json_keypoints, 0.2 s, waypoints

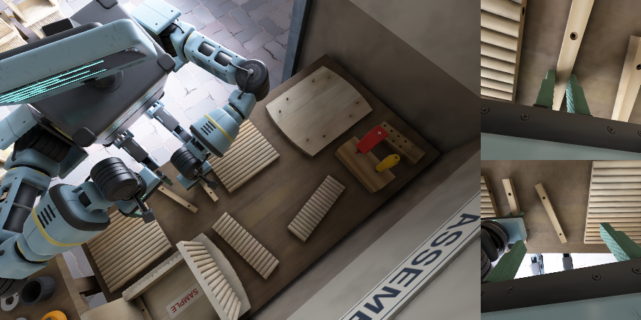R 403 -156 200, 0 0 -100, 0 -100 0, 110. L 411 -23 15, 0 -1 -100, -15 -99 1, 17. Base. Camera 710 -66 880, -26 22 -94, 76 65 -6
{"right": {"points": [402.9, -156.3, 320.3, 402.9, -91.3, 200.3, 402.9, -221.3, 200.3]}, "left": {"points": [410.7, -21.0, 135.0, 408.4, -40.9, 15.3, 414.1, -4.3, 14.8]}, "base": [0.0, 0.0, 0.000]}

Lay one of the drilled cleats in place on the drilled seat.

{"right": {"points": [402.9, -156.2, 320.3, 402.9, -91.3, 200.3, 402.9, -221.3, 200.3]}, "left": {"points": [413.6, -4.7, 180.1, 412.7, -16.2, 60.3, 415.8, 3.5, 60.0]}, "base": [0.5, 0.4, 0.000]}
